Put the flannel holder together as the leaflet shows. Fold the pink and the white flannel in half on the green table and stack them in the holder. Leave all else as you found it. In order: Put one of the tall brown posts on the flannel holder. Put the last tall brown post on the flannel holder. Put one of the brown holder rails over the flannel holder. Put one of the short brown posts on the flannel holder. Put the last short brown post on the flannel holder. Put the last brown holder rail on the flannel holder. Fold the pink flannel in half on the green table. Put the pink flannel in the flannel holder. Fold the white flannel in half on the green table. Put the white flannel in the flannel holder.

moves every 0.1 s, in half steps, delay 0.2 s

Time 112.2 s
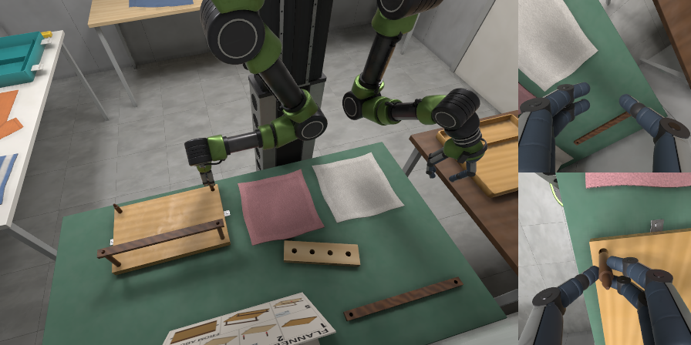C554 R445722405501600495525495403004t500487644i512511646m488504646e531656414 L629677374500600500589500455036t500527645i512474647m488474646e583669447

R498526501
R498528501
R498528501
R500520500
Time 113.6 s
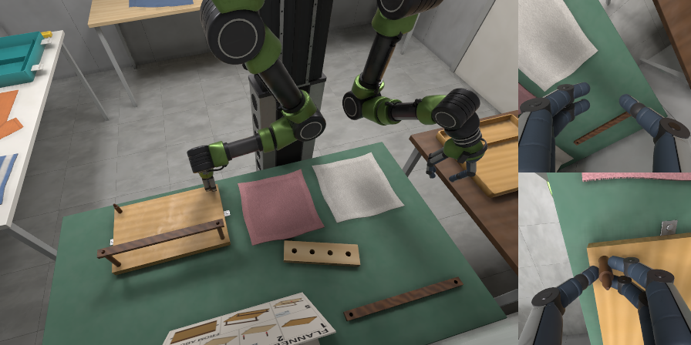C554 R445730405501600495525495403006t500485645i512513646m488505645e530656414 L629677374500600500589500455036t500527645i512474647m488474646e583669447

R501500502t500489500
Ri500509500
hold
Rm500503500
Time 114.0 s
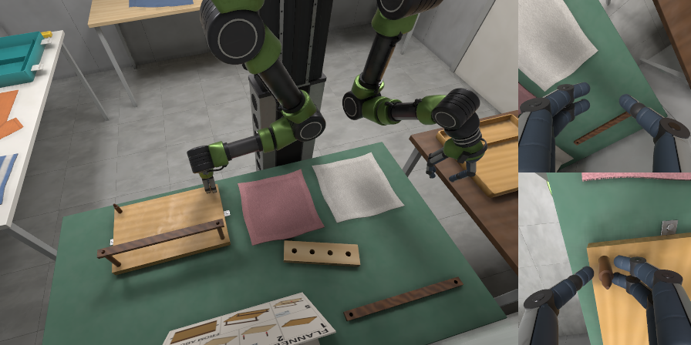C554 R445730405501600495525495403028t500476645i512522646m488519646e530656414 L629677374500600500589500455036t500527645i512474647m488474646e583669447

hold
Rt500500501
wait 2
R498476501 L492508484500506500500t500505501i500496500m500495501
R498452501 L486520463500512500500
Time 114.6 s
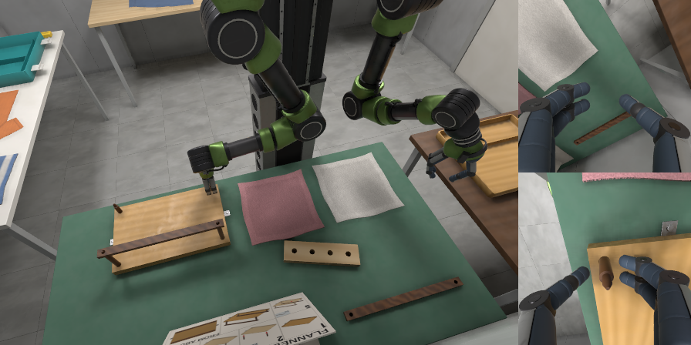C554 R445730405501600495525495403036t500472646i512526647m488526646e530656414 L629677374500600500589500455036t500527645i512474647m488474646e583669447

R497424497500494500500 L475536433500520500500t500504500m500496500
R490412491499486498500 L468546409500526500500m500498500
R463422465500466500500 L462556393500532500500
R434440433499448503500 L456562384498536501500
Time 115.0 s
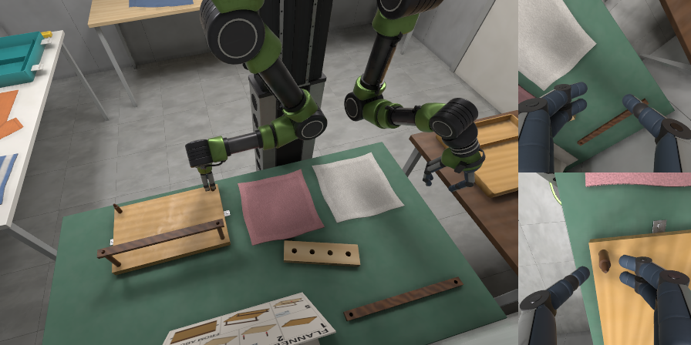C554 R445721405501600495527495404036t500473646i512526647m488526646e531656414 L626681366500600500585500448044t500531646i512470647m488470647e584669445

R416452403497438508500 L452564379498538501500
R416456386495434508500 L451564377498538501500
R429454373493434511500 L453564375498538501500
R443452366493434511500 L454566374498538501500
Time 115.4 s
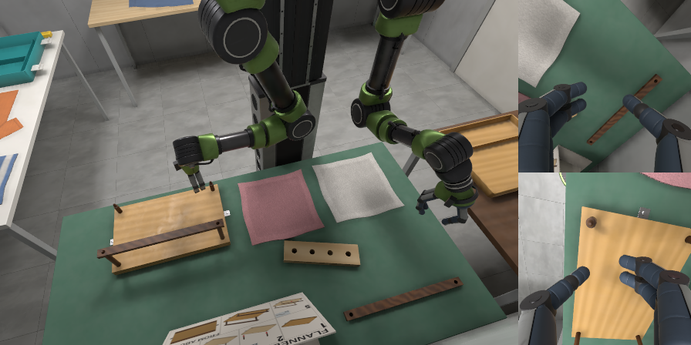C554 R434710393500600494554495416036t500473646i512526647m488526646e522659418 L619692346500600501572500431045t500532645i512470647m488470647e588670436

R464450360493434511500 L455566376498540501500
R482450357493434511500 L456564378498538501500
R505450359495432508500 L459560385496536501500
R523454363496432506500 L463554396496532501500
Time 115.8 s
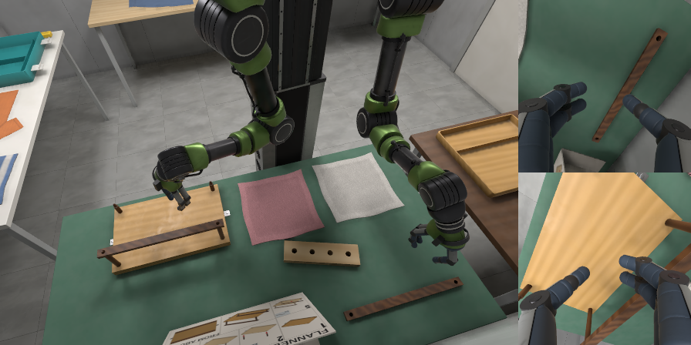C554 R424702369497600491583498445036t500473646i512526647m488526646e506665419 L610704324500600501554501416045t500532645i512470647m488470647e589669423

R548460377500432504500 L470542420496526501500
R569468393501430504500 L478530442498518501500
R586472410504430500500 L488516468498510501500
R598472425506430500500
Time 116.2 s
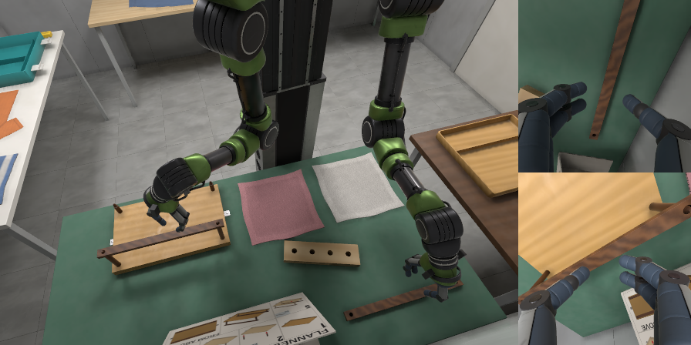C554 R428694345497599489599501483036t500473646i512526647m488526646e494668416 L604713306500600501538501408045t500532645i512470647m488470647e590665409

R608470434506430500500
R614470444504430500500
R620470455504430500500
R623468464504430500500
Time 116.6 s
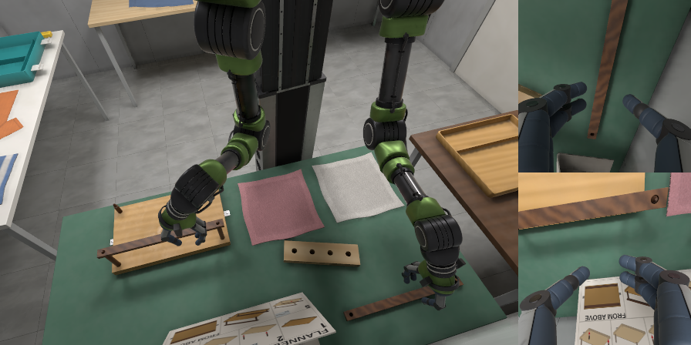C554 R445689331500600493597502526036t500473646i512526647m488526646e488669414 L603715303500600500535500406045t500532645i512470647m488470647e590664406

R626466478504430500500
R628464488504430500500
R626466499504432500500
R618468511505434502500
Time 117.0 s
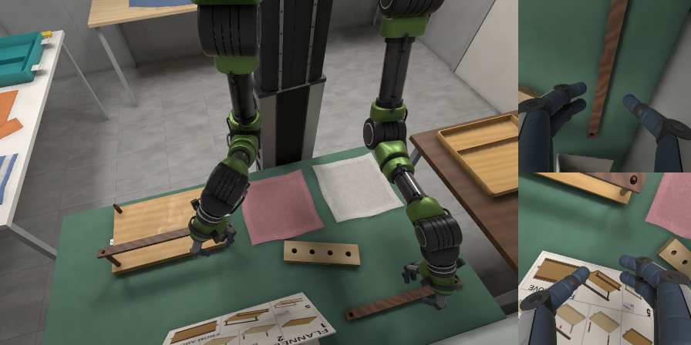C554 R467684324501600497577502564036t500473646i512526647m488526646e484669413 L603715303500600500535500406045t500532645i512470647m488470647e590664406

R596476517504446500500
R571482518503458501500
R542490514502476499500
hold
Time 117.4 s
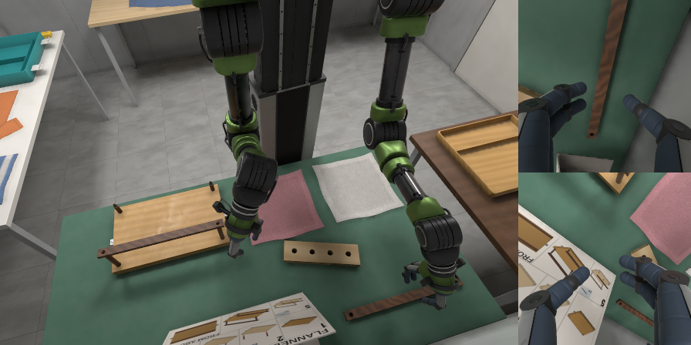C554 R486678325499600499549501587036t500473646i512526647m488526646e481669412 L603715303500600500535500406045t500532645i512470647m488470647e590664406

hold
hold
hold
L501524502500506500500
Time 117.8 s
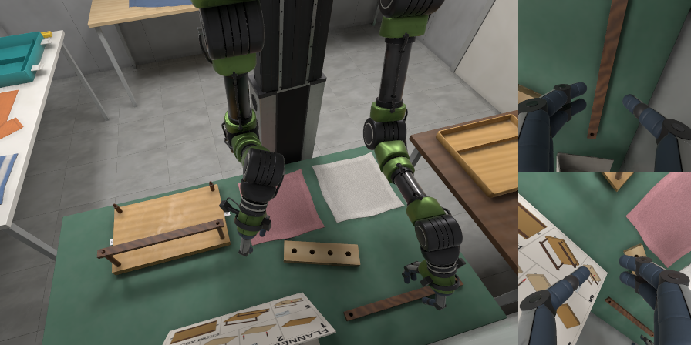C554 R490678326499600500542500591036t500473646i512526647m488526646e480669412 L603715303500600500535500406045t500532645i512470647m488470647e590664406

L501550502500510500500
L501580504500514500500
L501592504500516500500
L501588504500512500500
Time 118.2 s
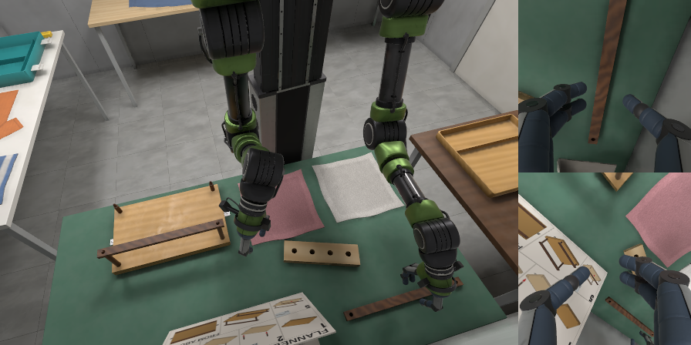C554 R490678326500600500542500591036t500473646i512526647m488526646e480669412 L603720303500600500532500405045t500532645i512470647m488470647e590664406

L501574502
L499558503
L499544503
L499526503
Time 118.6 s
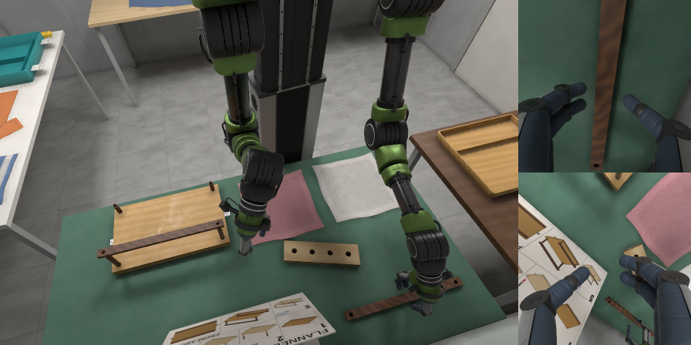C554 R490678326500600500542500591036t500473646i512526647m488526646e480669412 L603735303500600501526501403045t500532645i512470647m488470647e591664405

hold
L501502502
hold
hold
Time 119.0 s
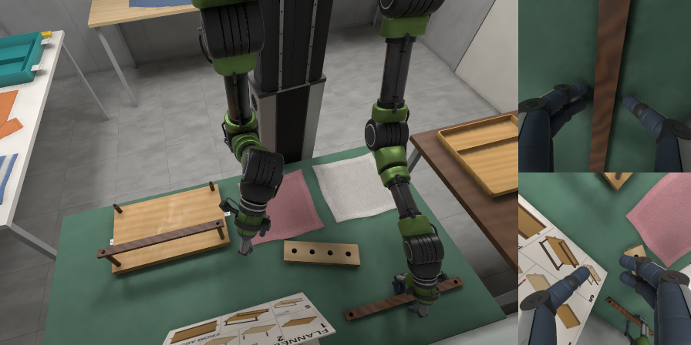C554 R490678326500600500542500591036t500473646i512526647m488526646e480669412 L603740303500600500526501403045t500532645i512470647m488470647e591664404

Lt500496500i500505500m500504500
Lt500495500m500505500
Lt500495500i500506500m500505500
Lt500495500i500506500m500505500
Lt500495500i500506500m500505500
Lt500495500i500506500m500505500
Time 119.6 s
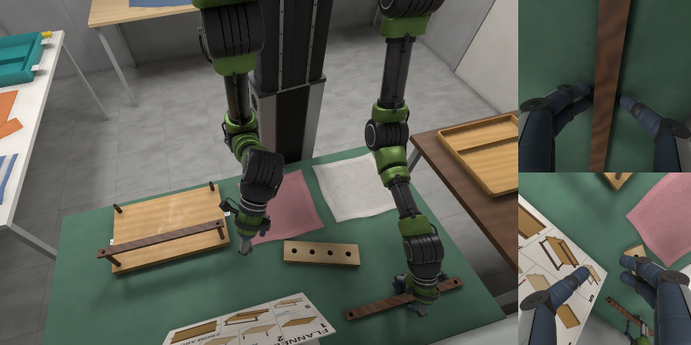C554 R490678326500600500542500591036t500473646i512526647m488526646e480669412 L603740303500600500526500403036t500527645i512474647m488474647e591664404

Lt500495500i500506500m500505500
Lt500495500i500506500m500505500
Lt500495500i500501500m500505500
Lt500499500i500502499m500501500
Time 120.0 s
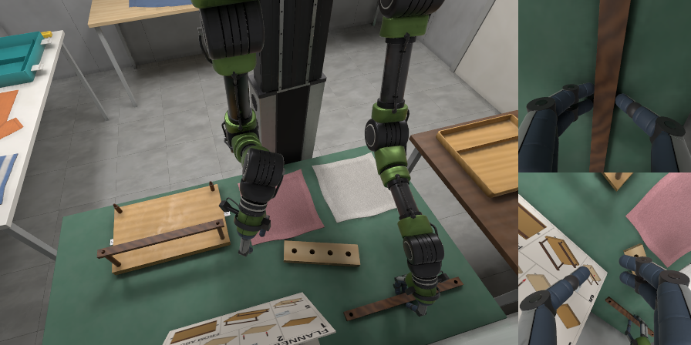C554 R490678326500600500542500591036t500473646i512526647m488526646e480669412 L603740303500600500526501403025t500522645i512480647m488479647e591664404

Lt500494498i500506498m500504499
R501498502 Lt500490496i500510497m500508497
Lt500487495i500512496m500511496
hold
Li500513496m500511496
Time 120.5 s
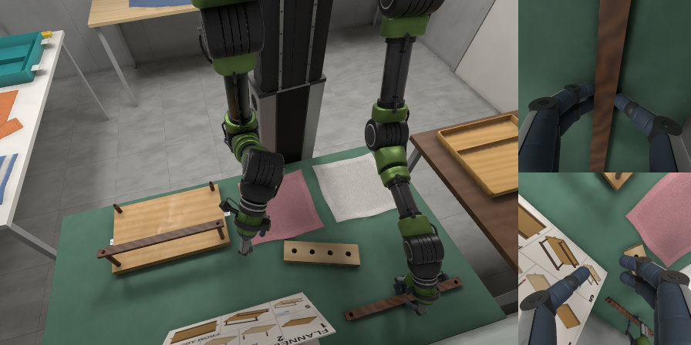C554 R490678326500600500542500591036t500473646i512526647m488526646e480669412 L603740303500600501526501403022t500519645i512481647m488481647e591664404

hold
Li500512496
hold
L499494503
L499478503
L499456503
L494436507
L488420513
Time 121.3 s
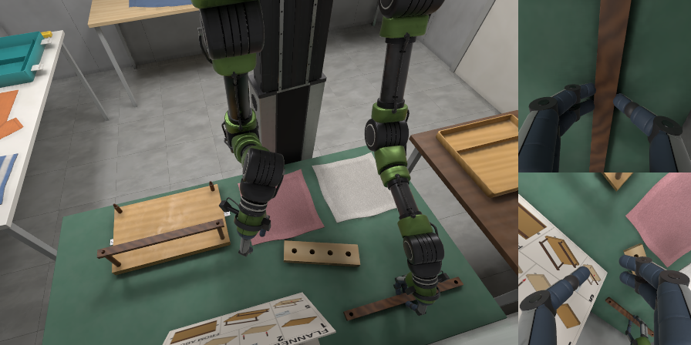C554 R490678326500600500542500591036t500473646i512526647m488526646e480669412 L603739304500600501526501403021t500519645i512481647m488481647e591664404

L469406525
L452396537500498500500
L437390547500496500500
L425388552
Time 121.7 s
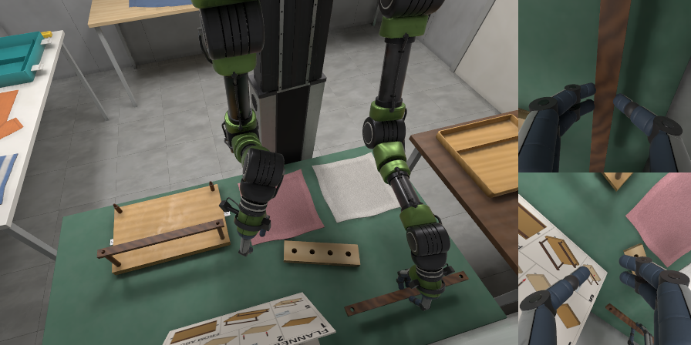C554 R490678326500600500542500591036t500473646i512526647m488526646e480669412 L601726305500600500526500403021t500519645i512481647m488481647e590665408

L421386551500496500500
L419388552
L422396549
L428406547
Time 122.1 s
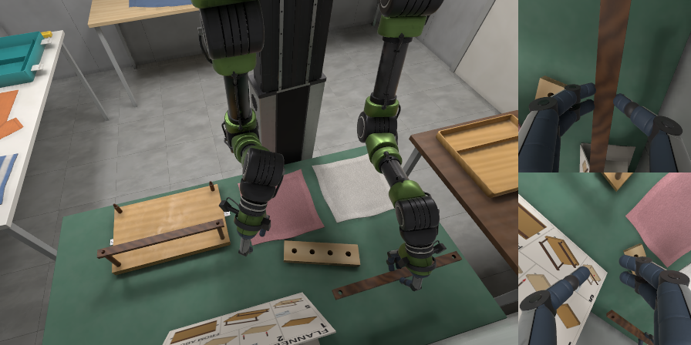C554 R490678326500600500542500591036t500473646i512526647m488526646e480669412 L589707314500600499527499404021t500519645i512481647m488481647e587667416

L443426536503498501500
L457446527
L476468516
hold
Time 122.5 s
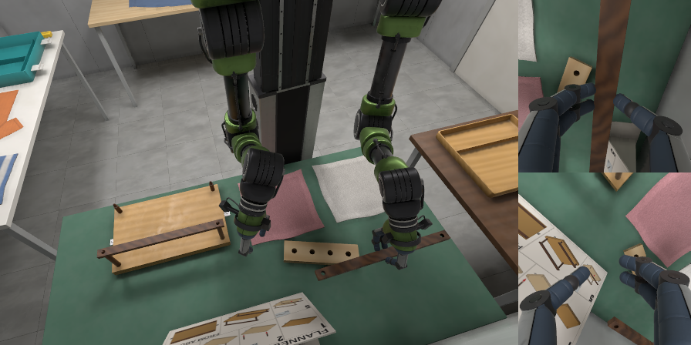C554 R490678326500600500542500591036t500473646i512526647m488526646e480669412 L577690322500600500528499404021t500519645i512481647m488481647e584668417

L497494503500500500500
hold
hold
hold
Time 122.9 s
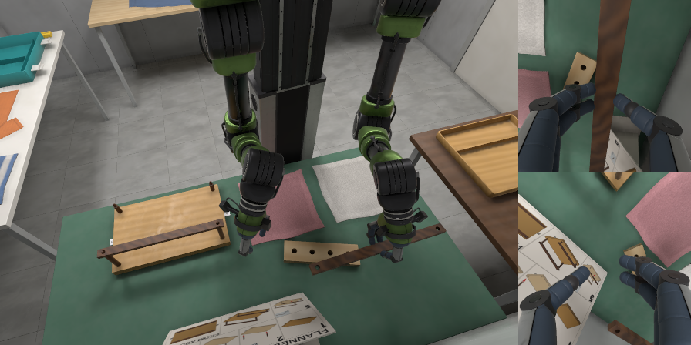C554 R490678326500600500542500591036t500473646i512526647m488526646e480669412 L573686323500600500529500404021t500519645i512481647m488481647e583667417

B498497500
B494491499
B489484498
B484478498
B480473497
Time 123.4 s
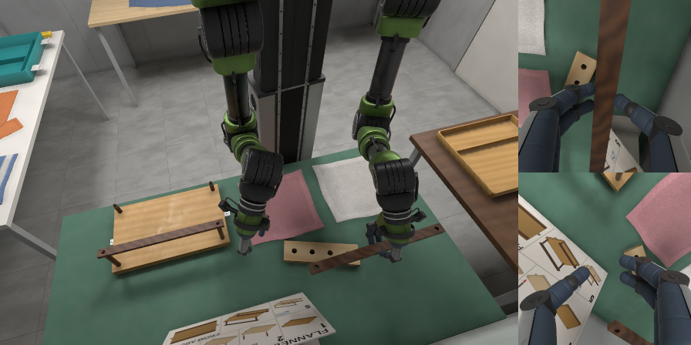C554 R489677326499600500542500591036t500473646i512526647m488526646e478669413 L572687323500600500529500404021t500519645i512481647m488481647e581667417

B476467497
B472462496
B469458496
B467455495
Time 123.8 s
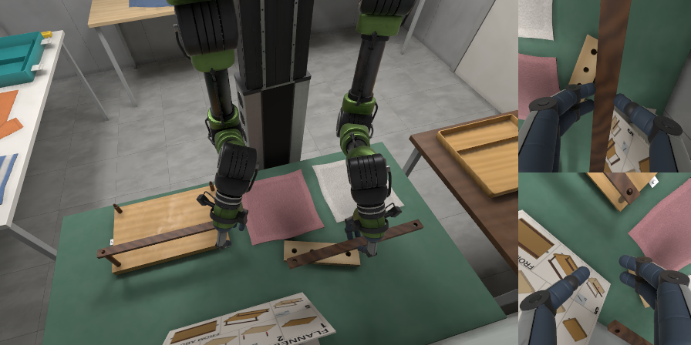C554 R473677331500600500543500590036t500473646i512526647m488526646e464669417 L557686328500600500528500404021t500519645i512481647m488481647e567667421

B465451495
B462448495
B460445495
B460444494
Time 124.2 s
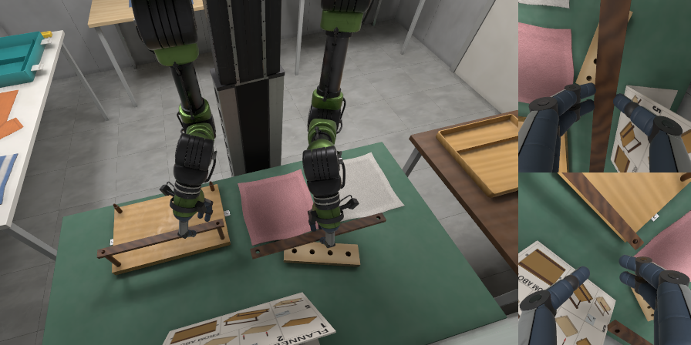C554 R448677339500600500544500590036t500473646i512526647m488526646e440669425 L532686334500600500527500404021t500519645i512481647m488481647e544667428

B459444494
B459444494
L503500501 B459444494
B461445495
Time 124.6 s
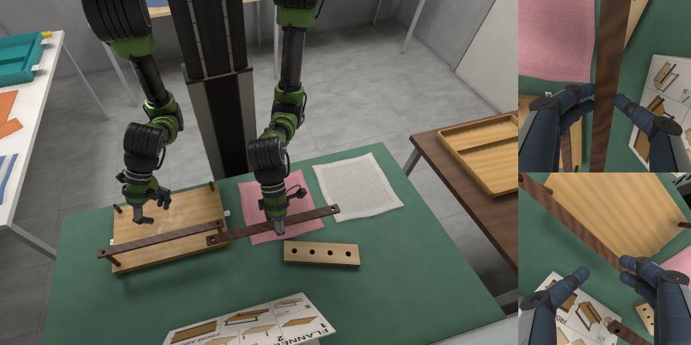C554 R417678349500600500546500589036t500473646i512526647m488526646e411669436 L500686343500600500525500403021t500519645i512481647m488481647e514667436

B462448495
B464451495
B466454495
B470458496
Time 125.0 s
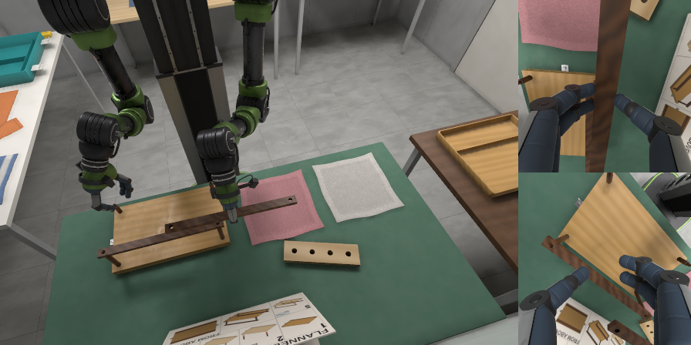C554 R387678360500600500547500588036t500473646i512526647m488526646e382669446 L470686352500600500524500403021t500519645i512481647m488481647e486667445

B473462496
B476467497
B480473497
B485479498
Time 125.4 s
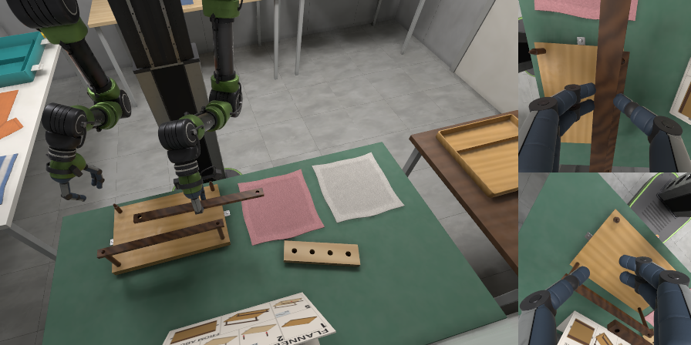C554 R363678369500600500548500588036t500473646i512526647m488526646e360669455 L446686360500600500522500402021t500519645i512481647m488481647e463667452

B489484498
B493490499
hold
hold
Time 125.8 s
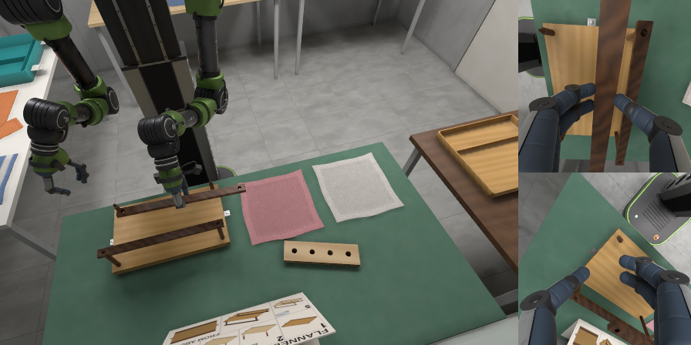C554 R351678374500600500549500587036t500473646i512526647m488526646e348669460 L434686364500600500521500402021t500519645i512481647m488481647e451667457

L501502504
L486512514
L463524531500498500500
L436542550
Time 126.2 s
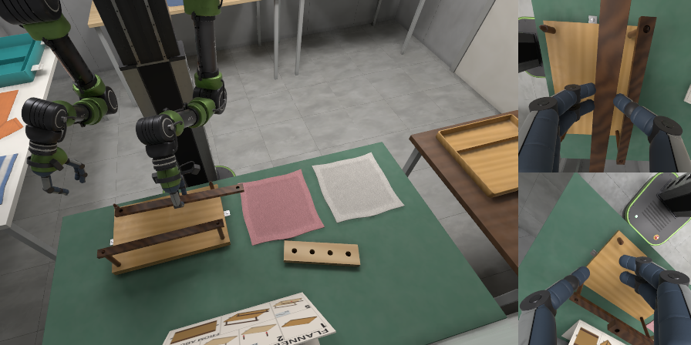C554 R350678374500600500549500587036t500473646i512526647m488526646e347669460 L433687364500600500521500402021t500519645i512481647m488481647e450667457

L418556565
L404570575500498500500
L403576577500496500500
L413572569499496503500
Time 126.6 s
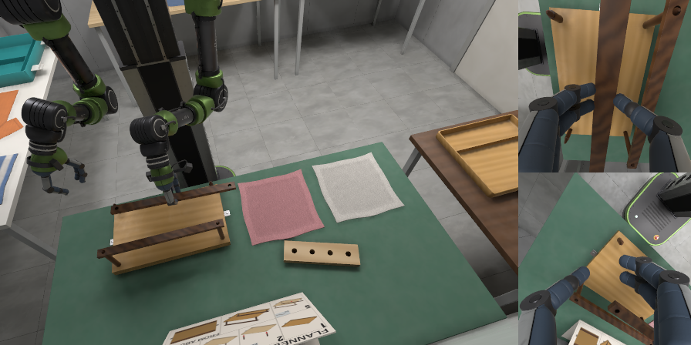C554 R350678374500600500549500587036t500473646i512526647m488526646e347669461 L424693371500600500522500403021t500519645i512481647m488481647e450669463

L431564554499496503500
L458558535
L477550517
L492534507
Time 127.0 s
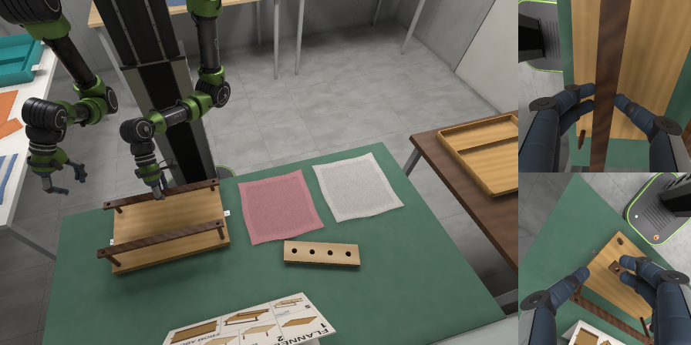C554 R350678374500600500549500587036t500473646i512526647m488526646e347669460 L408706384500600500525500403021t500519645i512481647m488481647e451669470

L500516504
hold
hold
L501498502
